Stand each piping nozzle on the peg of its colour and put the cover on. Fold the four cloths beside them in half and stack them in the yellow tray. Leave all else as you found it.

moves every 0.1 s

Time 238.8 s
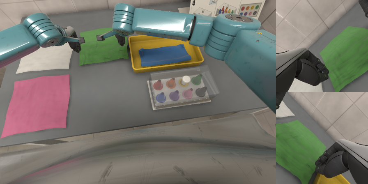C566 R476612363499600503480497598000t514540624i522551626m504550625e551558314 L428612353499600503520503402000t514459624i522450626m504451625e384556273 E491566

Rt500502501
Rt501503499i499496499m500498499
Rt502515494i498487495m501494497
Rt504526487i498480491m501491495
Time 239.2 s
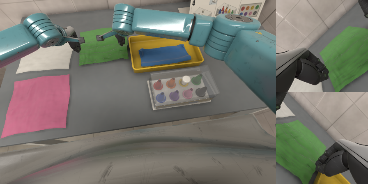C566 R476612363499600503480497598000t514542624i521550625m504549625e551558314 L428612353499600503520503402000t514459624i522449625m504451625e384556273 E491566

R499501500t503521490i498485492m501494496 Lt501498499i500501499m500499499
R499503501t502507496i501498498m500505500 L500502501t500507500i500493501m500491501
R500505501t501483501i500517502m499518502 L500504502t500521501i501479502m499479502
R500506502t500467502i499532503m499527502 L500507502t500528501i501475501m500472501
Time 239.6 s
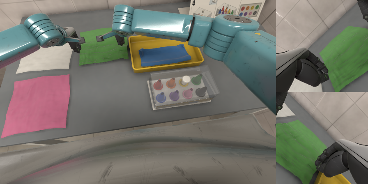C566 R475613363499600503480497598000t515543622i523553625m505554625e550558314 L428613354500600503520503402008t514465624i522442626m504442626e384557274 E491566

R500507502t500468502i500527501m499522501 L500508502t500523500i500476499e501500502
R500508502i499519499m500518500 L499509502t501512500i499486499m501486499
R500509502i499507498m500509499 L499508503i499493499
R499508502t500498500i499503499 L500508503499501500500
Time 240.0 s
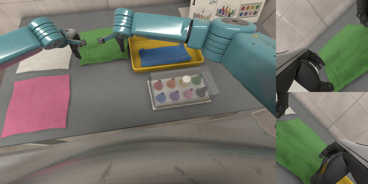C566 R475616364499600503480497598052t515513624i522580626m504579626e550560313 L428615354499600502520503402052t515487625i522420626m504420626e385557274 E491566

R499508502i499500499 L500508502
R499509503499501500500i499500500 L500508502
R499509502t501501500 L500509502
R499508502 L500509503
